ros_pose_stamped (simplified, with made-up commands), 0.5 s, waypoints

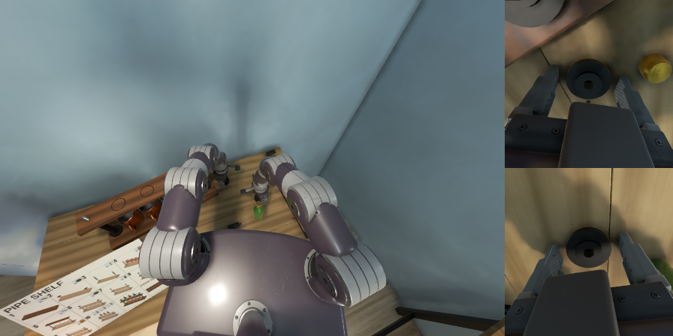R 436 8 13, 0 -1 -100, -83 -56 0, 78. L 525 222 14, 0 0 -100, 100 -4 0, 78. Base. Camera 14 8 970, 54 5 -84, 9 -100 0
right_pose: {position: {x: 0.4362, y: 0.0076, z: 0.0129}, orientation: {x: 0.883, y: -0.470, z: 0.003, w: 0.003}}
right_gripper: {position: 0.0784}
left_pose: {position: {x: 0.5251, y: 0.2224, z: 0.0136}, orientation: {x: 0.721, y: 0.693, z: 0.002, w: 0.001}}
left_gripper: {position: 0.0780}
base: {forward: 0.0000, left: 0.0000, turn_left: 0.000}

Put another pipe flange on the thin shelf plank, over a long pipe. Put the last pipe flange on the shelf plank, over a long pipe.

right_pose: {position: {x: 0.4361, y: 0.0075, z: 0.0130}, orientation: {x: 0.883, y: -0.469, z: -0.002, w: 0.000}}
right_gripper: {position: 0.0444}
left_pose: {position: {x: 0.5248, y: 0.2223, z: 0.0137}, orientation: {x: 0.723, y: 0.691, z: 0.003, w: 0.000}}
left_gripper: {position: 0.0450}
base: {forward: 0.0000, left: -0.0002, turn_left: -0.001}
